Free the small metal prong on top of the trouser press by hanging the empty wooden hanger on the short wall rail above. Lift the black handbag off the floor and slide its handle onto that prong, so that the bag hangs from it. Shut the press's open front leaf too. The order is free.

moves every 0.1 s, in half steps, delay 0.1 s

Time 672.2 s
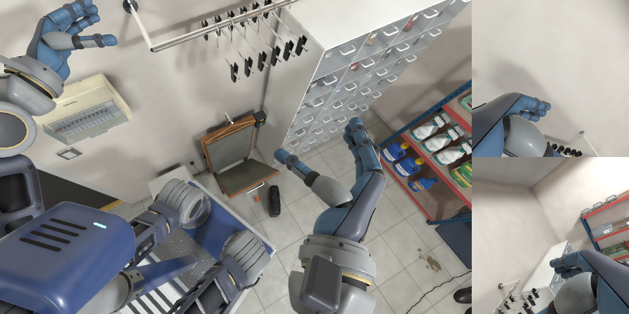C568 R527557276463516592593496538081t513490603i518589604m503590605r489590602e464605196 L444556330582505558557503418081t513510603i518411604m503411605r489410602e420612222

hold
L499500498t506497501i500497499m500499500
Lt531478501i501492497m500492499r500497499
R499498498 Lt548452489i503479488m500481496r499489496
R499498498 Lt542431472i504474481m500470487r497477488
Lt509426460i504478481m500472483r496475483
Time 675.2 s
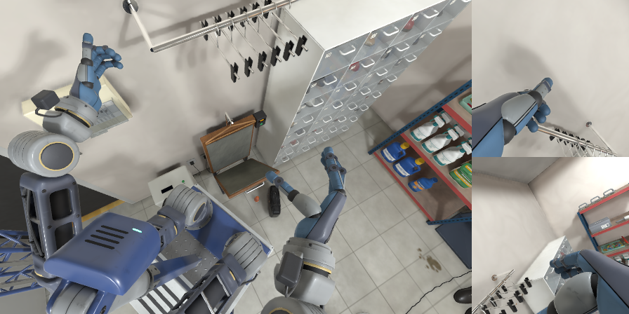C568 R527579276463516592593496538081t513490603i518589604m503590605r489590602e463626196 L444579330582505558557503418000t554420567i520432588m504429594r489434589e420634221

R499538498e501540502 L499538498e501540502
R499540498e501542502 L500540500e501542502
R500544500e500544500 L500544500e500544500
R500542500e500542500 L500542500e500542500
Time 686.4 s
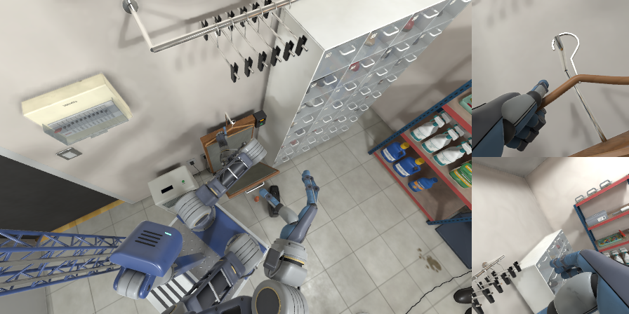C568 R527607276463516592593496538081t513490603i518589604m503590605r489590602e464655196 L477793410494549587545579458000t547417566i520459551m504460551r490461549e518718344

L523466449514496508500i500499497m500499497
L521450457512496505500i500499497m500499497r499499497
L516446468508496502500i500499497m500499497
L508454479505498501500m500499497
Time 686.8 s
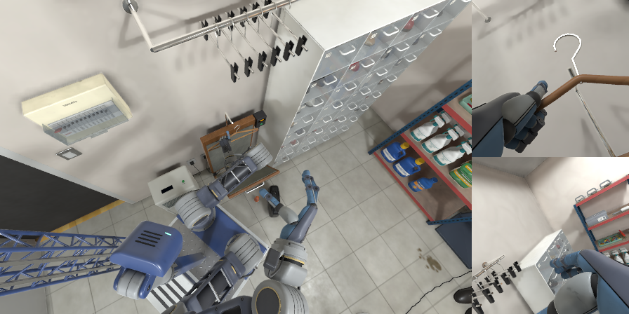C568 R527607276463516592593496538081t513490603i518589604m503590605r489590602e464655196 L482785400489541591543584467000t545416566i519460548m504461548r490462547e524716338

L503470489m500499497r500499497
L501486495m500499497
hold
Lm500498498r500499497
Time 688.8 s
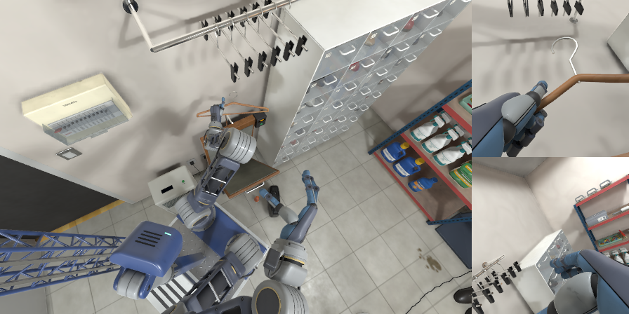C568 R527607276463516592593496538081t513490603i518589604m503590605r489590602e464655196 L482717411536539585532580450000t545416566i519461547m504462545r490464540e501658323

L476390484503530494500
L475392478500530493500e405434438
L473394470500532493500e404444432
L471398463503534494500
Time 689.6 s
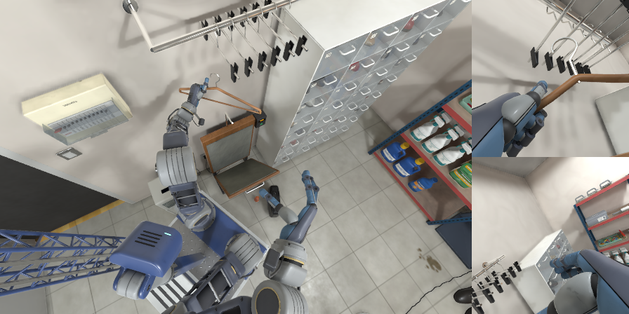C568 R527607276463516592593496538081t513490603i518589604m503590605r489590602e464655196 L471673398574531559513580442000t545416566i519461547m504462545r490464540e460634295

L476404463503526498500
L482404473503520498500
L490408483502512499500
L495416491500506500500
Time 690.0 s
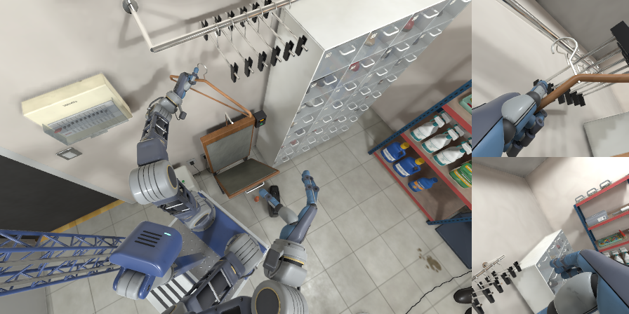C568 R527607276463516592593496538081t513490603i518589604m503590605r489590602e464655196 L467652390584529546503581442000t545416566i519461547m504462545r490464540e447633284

L497434495
L498454497
L499474498
hold
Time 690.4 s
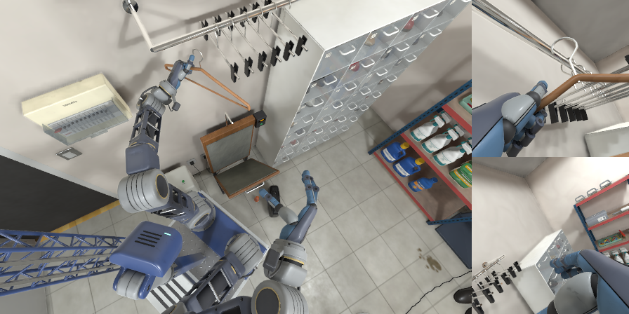C568 R527607276463516592593496538081t513490603i518589604m503590605r489590602e464655196 L467640389585529544502581442000t545416566i519461547m504462545r490464540e441633278

hold
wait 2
L501500497
hold
L501500497
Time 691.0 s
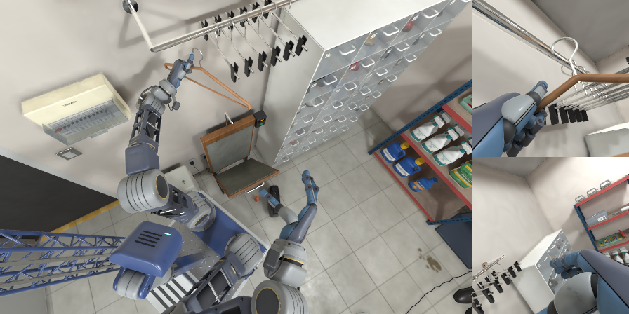C568 R527607276463516592593496538081t513490603i518589604m503590605r489590602e464655196 L467639390585529544502581442000t545416566i519461547m504462545r490464540e441633278

hold
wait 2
L496484500503504501500
L492466502503506501500
L491456505504506502500
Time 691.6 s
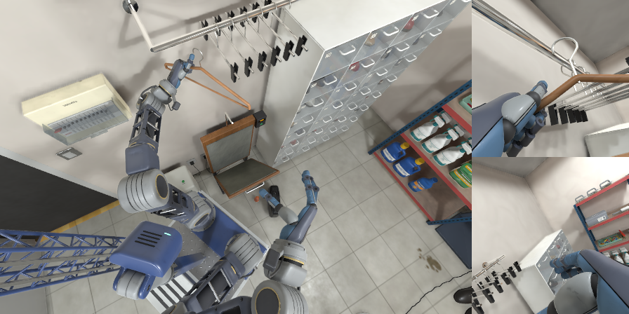C568 R527607276463516592593496538081t513490603i518589604m503590605r489590602e464655196 L467638390585529544502582443000t545416566i519461547m504462545r490464540e442633278

L491452505504506502500
L488456507503504501500
L485462509503504501500
L480472514502504499500
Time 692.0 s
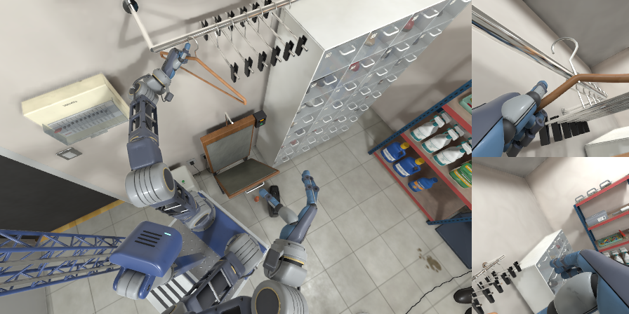C568 R527607276463516592593496538081t513490603i518589604m503590605r489590602e464655196 L465629391586529541498583444000t545416566i519461547m504462545r490464540e446633283

L480484517500506500500
L481494516500506500500
L484504512500508500500e549512564
L489510509502508499500e539512558
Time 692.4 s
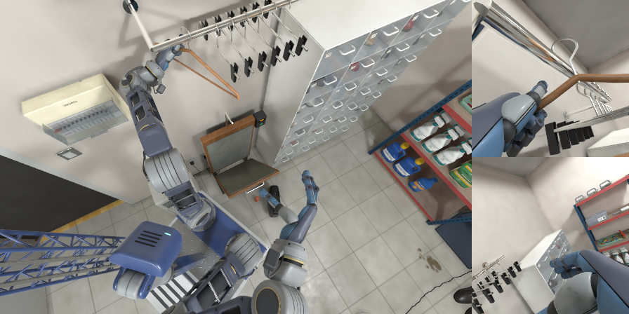C568 R527607276463516592593496538081t513490603i518589604m503590605r489590602e464655196 L461626394588530538495583445000t545416566i519461547m504462545r490464540e455633294

L495512508502510499500
L496512505500510500500
L496514505499508498500
L498514504499508498500
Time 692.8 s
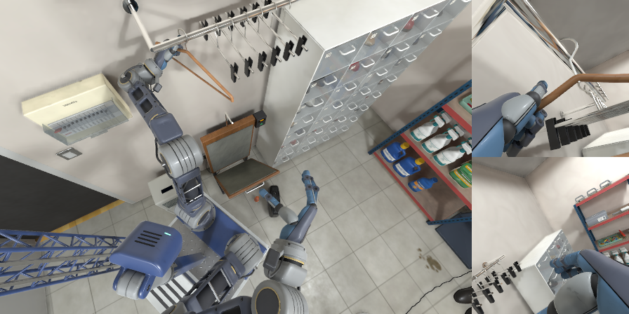C568 R527607276463516592593496538081t513490603i518589604m503590605r489590602e464655196 L459628396590530532491584446000t545416566i519461547m504462545r490464540e461636305

L501512502500508500500
L501512502500508500500
L498510501500506500500
L499506498500504500500
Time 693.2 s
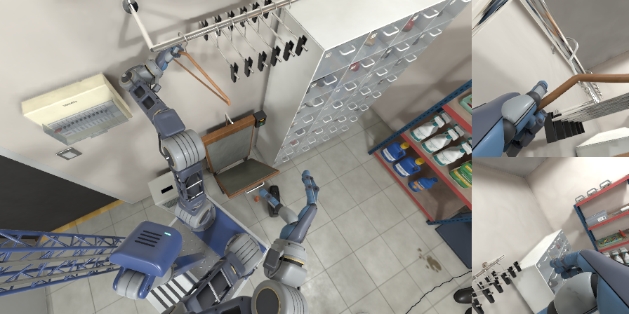C568 R527607276463516592593496538081t513490603i518589604m503590605r489590602e464655196 L459631397592529526489584446000t545416566i519461547m504462545r490464540e462638310

L499500498
hold
hold
hold
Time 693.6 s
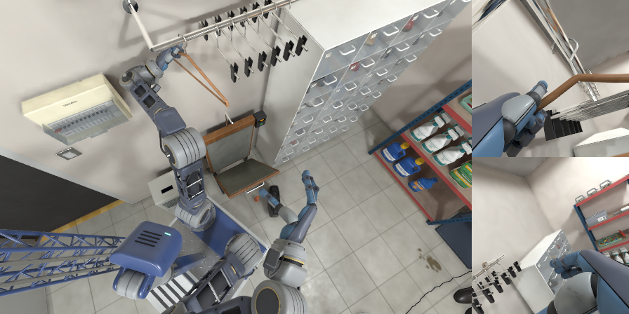C568 R527607276463516592593496538081t513490603i518589604m503590605r489590602e464655196 L459632397592529525488584446000t545416566i519461547m504462545r490464540e462638311

hold
L500496496
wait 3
Lt501500500i500500501m500500501r500500501
Lt504502501i500500516m500501518r500502518
Lt507503501i500485535m500486539r500491538
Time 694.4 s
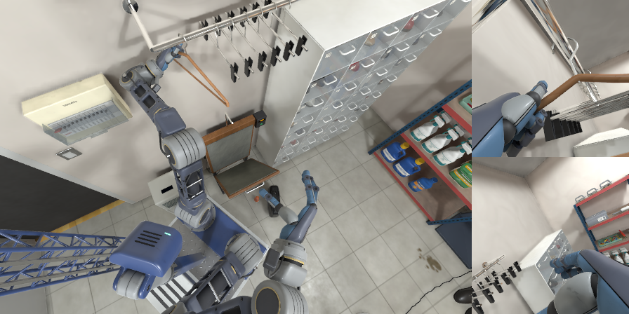C568 R527607276463516592593496538081t513490603i518589604m503590605r489590602e464655196 L459632397592529525488584446000t546416566i519461547m504463545r490464540e462638311

Lt507504501i500473536m500469544r499470545
Li501471524r499467531
Li501484508m500478510r499478510
Li500492502m500489503r499490502
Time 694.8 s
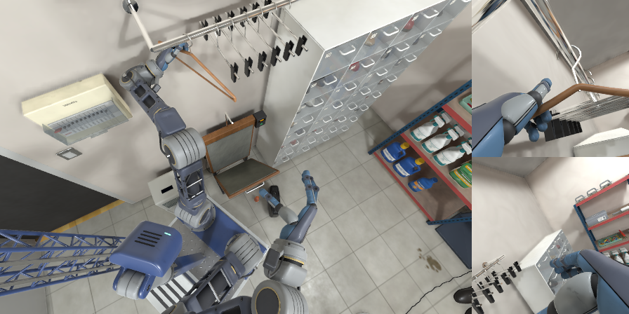C568 R527607276463516592593496538081t513490603i518589604m503590605r489590602e464655196 L459632397592529525488583446000t553419567i519440586m504440591r490444587e462638311

Lt501500500m500495501
L494494497i500498500
L482486497r500500501
L469482491
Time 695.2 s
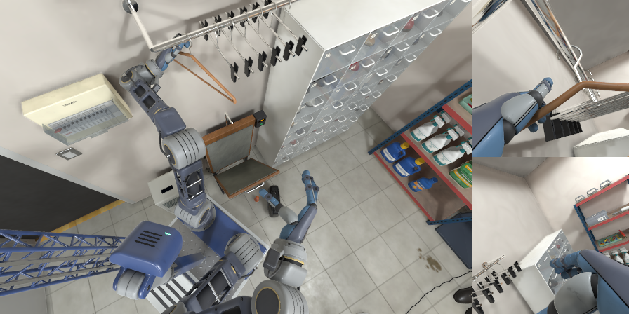C568 R527607276463516592593496538081t513490603i518589604m503590605r489590602e464655196 L459632397592529525488583446000t554420567i519432588m504430593r489434588e462638311

L461484481
L455490471
L452496461e474494483
L454510450e469488467
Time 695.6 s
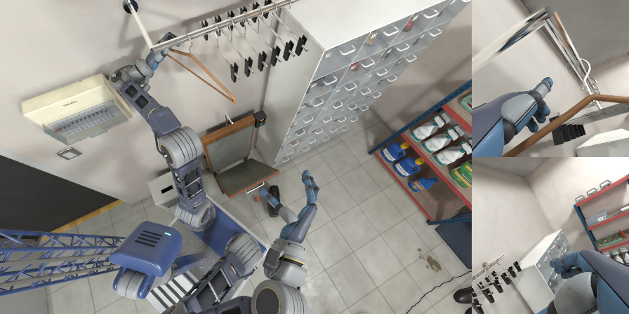C568 R527607276463516592593496538081t513490603i518589604m503590605r489590602e464655196 L451629394592529525488583446000t554420567i519432588m504430593r489434589e459638312

L464530440e471484452
L477544437e478484448
L486548441
L493542453
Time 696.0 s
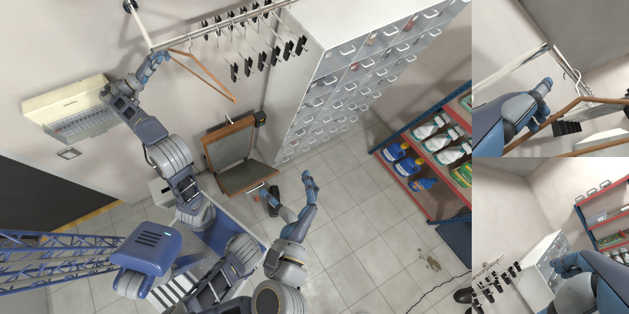C568 R527607276463516592593496538081t513490603i518589604m503590605r489590602e464655196 L444635382592529525488584446000t554420567i519432588m504430593r489434589e453635302

L496532465
L497518479
hold
L501500497
